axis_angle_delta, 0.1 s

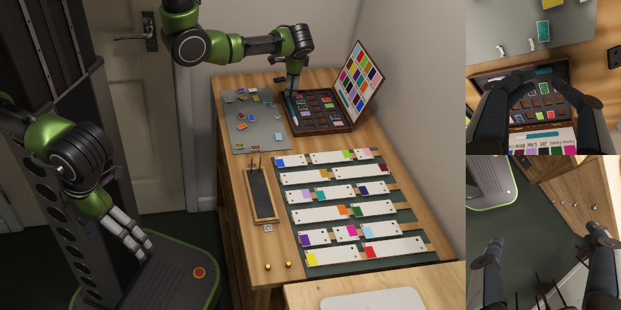R 179 -233 1024, 36 -4 -93, 93 -9 36, 126, tips 0 -75 146, 12 74 147, -12 74 147. L 309 554 883, 0 -1 -100, -24 97 -1, 24, tips 0 21 146, 12 -20 146, -12 -20 147. Base. Camera 536 -556 1708, -25 65 -71, 93 38 2

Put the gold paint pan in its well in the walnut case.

right position: 0.0 0.0 0.0; index: 0.0 0.0 0.0; middle: 0.0 0.0 0.0
left position: -6.1 -1.6 -0.2; rotation: 0.08 0.01 -1.00 8.5; gripper: 2.4; thumb: 0.0 0.0 0.0; index: 0.0 0.0 0.0; middle: 0.0 0.0 0.0
